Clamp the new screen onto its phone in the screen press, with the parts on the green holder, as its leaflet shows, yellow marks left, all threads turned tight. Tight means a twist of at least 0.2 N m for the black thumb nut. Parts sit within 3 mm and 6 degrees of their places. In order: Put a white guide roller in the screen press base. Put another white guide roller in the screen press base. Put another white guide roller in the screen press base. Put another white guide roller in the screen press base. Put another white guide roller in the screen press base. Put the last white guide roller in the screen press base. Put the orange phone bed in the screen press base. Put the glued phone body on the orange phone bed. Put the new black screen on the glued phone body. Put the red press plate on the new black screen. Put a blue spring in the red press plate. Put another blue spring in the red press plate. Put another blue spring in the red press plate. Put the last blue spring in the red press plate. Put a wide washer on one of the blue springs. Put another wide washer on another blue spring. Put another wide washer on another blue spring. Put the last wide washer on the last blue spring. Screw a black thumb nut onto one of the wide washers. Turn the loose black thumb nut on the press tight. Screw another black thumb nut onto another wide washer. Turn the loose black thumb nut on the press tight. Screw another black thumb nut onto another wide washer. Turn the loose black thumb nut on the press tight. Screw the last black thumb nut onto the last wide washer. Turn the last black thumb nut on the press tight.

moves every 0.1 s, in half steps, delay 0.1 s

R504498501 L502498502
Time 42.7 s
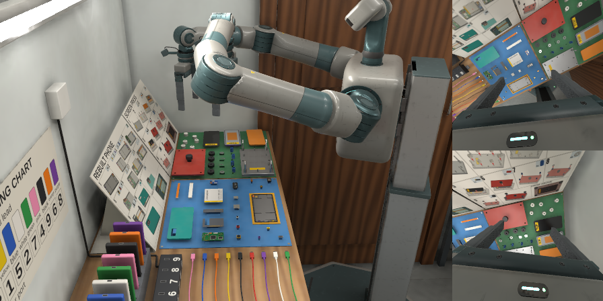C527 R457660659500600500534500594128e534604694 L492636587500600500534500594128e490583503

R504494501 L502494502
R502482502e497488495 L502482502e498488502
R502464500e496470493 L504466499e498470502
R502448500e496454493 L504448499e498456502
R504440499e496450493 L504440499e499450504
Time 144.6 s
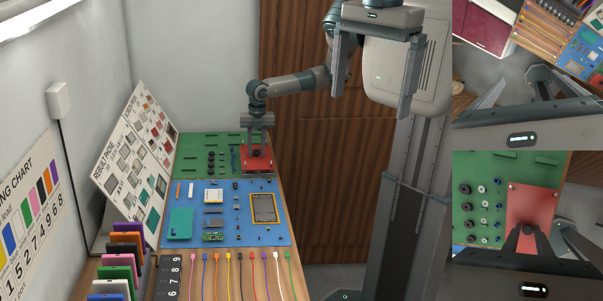C527 R523704631500600500600500502037e602630662 L559576436500600500438500579128e628524389

R504496501e503504495
R504480501
R502458500
R502430500
R494412499
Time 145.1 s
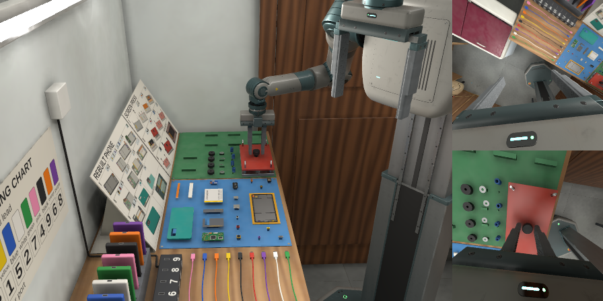C527 R523701631500600500600500502037e603629662 L559576436500600500438500579128e628524389

R468424495e451486517
R438450489500500500489e420502508
R412486485e399516498
R406514482e397520491
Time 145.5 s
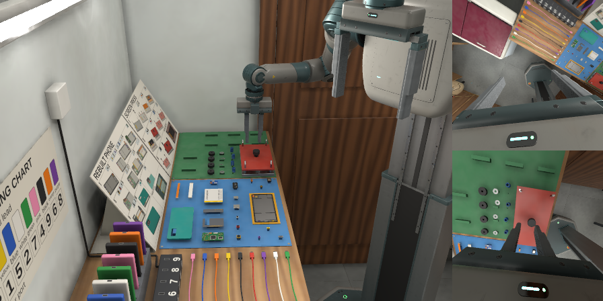C527 R518688630499600500600501502033e596626666 L560576436500600500438500579128e628524389

R416542484e416524482
R434556488e437524477
R461562492e464524477
R481556496e483520481
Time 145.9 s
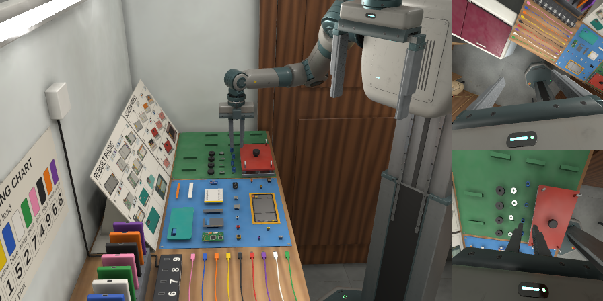C527 R501696628500600500600500502026e578631663 L559576436500600500438500579128e628524389

R496542499e497516486
R500528500
R502514500
hold
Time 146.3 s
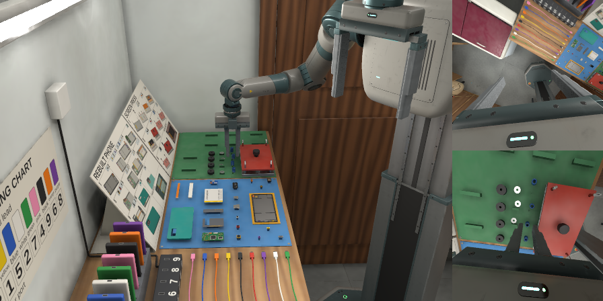C527 R500703627500600500600500502026e578633661 L559576436500600500438500579128e629524389

hold
hold
R502516500
R502532500
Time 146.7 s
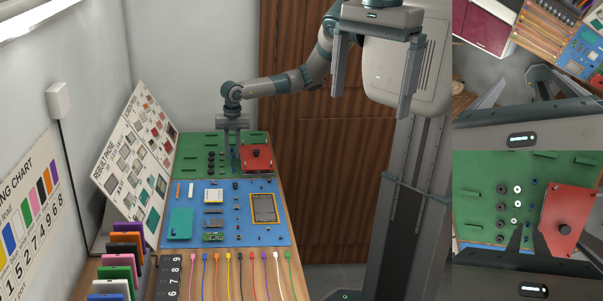C527 R500704627500600500600500502026e578633661 L559576436500600500438500579128e629524389

R502538500
R502530500
R502518500500500500500
hold
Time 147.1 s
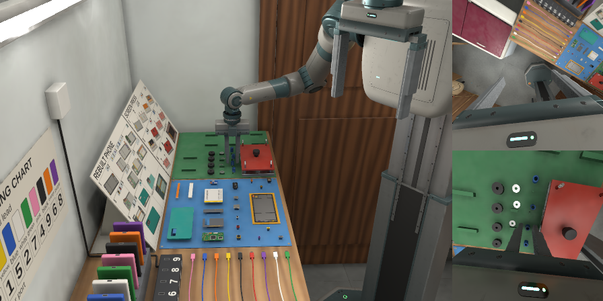C527 R499711627500600500600500502026e578635659 L559576436500600500438500579128e629524389

hold
R502498500500500500474
hold
hold
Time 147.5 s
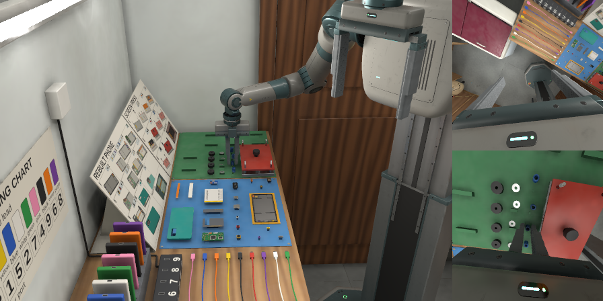C527 R499711627500600500600500502013e578635659 L559576436500600500438500579128e629524389

hold
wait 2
R504476501
R506452499e500490508
R513422495e504482516
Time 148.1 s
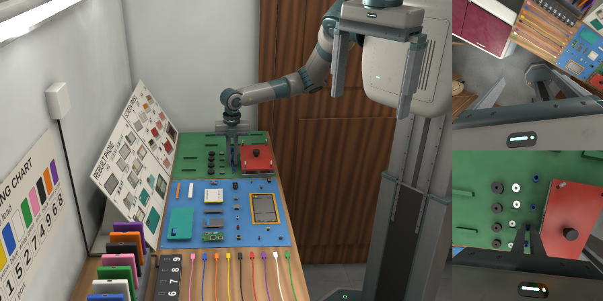C527 R500709627500600500600500501013e578634660 L559576436500600500438500579128e629524389

R528406487e508478519
R555416473e526482517
R581436461e545492510
R601464450e562502500
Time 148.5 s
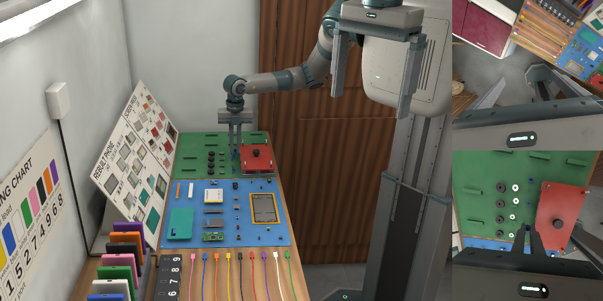C527 R503696625499600500600501501013e581631662 L559576436500600500438500579128e629524389

R609482448e570506494
R609494447e573508487
R603500450e571508486
R587504458e562508484
